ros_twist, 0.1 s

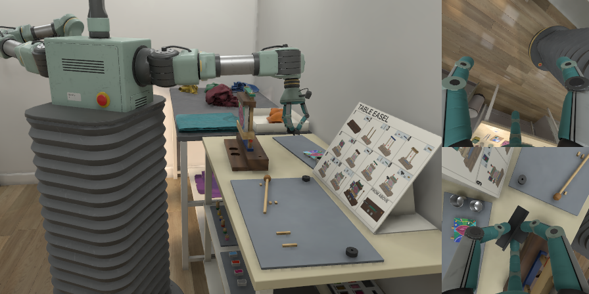R 403 -567 169, -26 -16 -95, -32 94 -7, 23, tips 0 -18 145, 18 8 145, -18 9 145. L 322 350 281, -1 0 -100, 0 -100 0, 142, tips 0 82 146, 72 -41 146, -72 -41 146. Base. Camera -999 -752 571, 89 30 -33, 33 -94 2

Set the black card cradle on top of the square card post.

right_twist: {linear: {x: 0.236, y: 0.096, z: 0.081}, angular: {x: -0.71, y: -0.18, z: -0.08}}
right_gripper: {position: 0.008}
right_thumb: {thumb_x: 0.000, thumb_y: 0.000, thumb_z: 0.000}
right_index: {index_x: 0.000, index_y: 0.000, index_z: 0.000}
right_middle: {middle_x: 0.000, middle_y: 0.000, middle_z: 0.000}
left_twist: {linear: {x: 0.000, y: 0.000, z: 0.000}, angular: {x: 0.00, y: 0.00, z: 0.00}}
left_gripper: {position: 0.142}
left_thumb: {thumb_x: 0.000, thumb_y: 0.000, thumb_z: 0.000}
left_index: {index_x: 0.000, index_y: 0.000, index_z: 0.000}
left_middle: {middle_x: 0.000, middle_y: 0.000, middle_z: 0.000}
cmd_vel: {linear: {x: 0.000, y: 0.000}, angular: {z: 0.00}}
